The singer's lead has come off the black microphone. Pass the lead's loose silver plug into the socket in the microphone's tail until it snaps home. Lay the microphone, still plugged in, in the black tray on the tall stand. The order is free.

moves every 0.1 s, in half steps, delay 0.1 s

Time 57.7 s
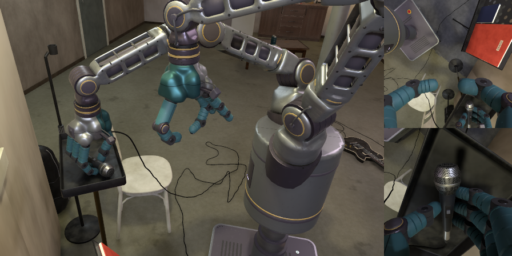C531 R411676479493599513437506423025t500471731i537526734m500524734r463522734e512559519 L498620438504600499430502429040t500535708i537336707m500467710r463336706e595504400

hold
hold
hold
hold
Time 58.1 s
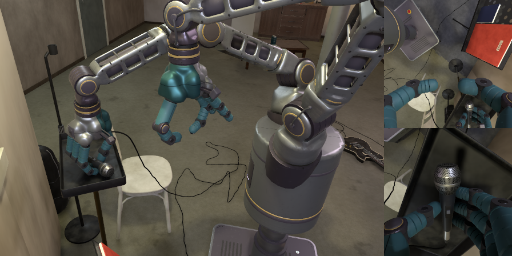C531 R411676479493599513437506423025t500471731i537526734m500524734r463522734e512559519 L498620438504600499430502429040t500535708i537336707m500467710r463336706e595504400

hold
hold
hold
R504502501t500516494i500491497m500491497r500493497
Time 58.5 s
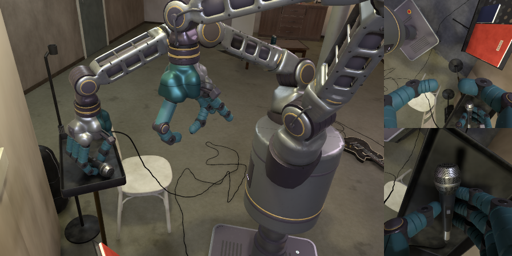C531 R411676479493599513437506423025t500471731i537526734m500524734r463522734e512559519 L498620438504600499430502429040t500535708i537336707m500467710r463336706e595504400

Rt500505498i500497499m500497499r500498499
Rt500499500i500501500m500501500r500501500
Rt500499500i500502500m500501500r500501500
Rt500498500i500502500m500502500r500502500
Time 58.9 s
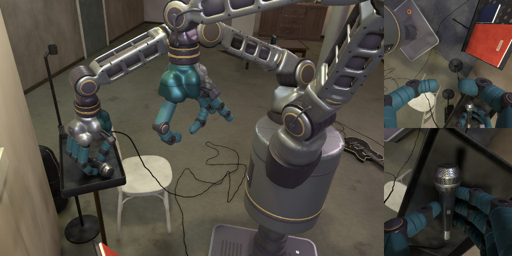C531 R411676479493599513437506423028t500469731i537526734m500526734r463523734e512559520 L498620438504600499430502429040t500535708i537336707m500467710r463336706e595504400

Rt500498500i500503501m500502500r500503500
R504500501502500500500t500493500i500508501m500507500r500509500
Rt500486500i500516501m500513500r500516500
Rt500485500i500518501m500512500r500514500
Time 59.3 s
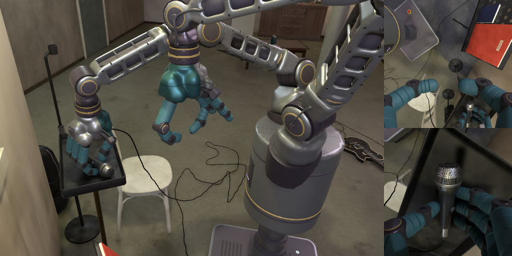C531 R411676479493599513437506423037t500465731i537529733m500530734r463529734e512560519 L498620438504600499430502429040t500535708i537336707m500467710r463336706e595504400

Rt500493500i500518501
Rt500499500i500514501
Rt500503500i500511502
R502500502r500501500
